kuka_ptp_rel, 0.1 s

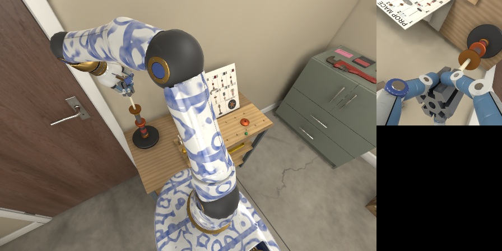R joints 1 25 34 86 -47 77 -48, 569 79 427, 27 -44 -85, 4 89 -45, 36, tips 0 -9 147, 9 6 147, -50 30 149. Torso joints 592. Base. Head -29 54. Camera 3 116 866, 51 -28 -81, -48 -88 0

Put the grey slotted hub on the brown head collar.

PTP_REL {A1 0.00, A2 -0.07, A3 -0.13, A4 1.04, A5 -0.13, A6 -0.79, A7 0.67}
GRIP(20.9)
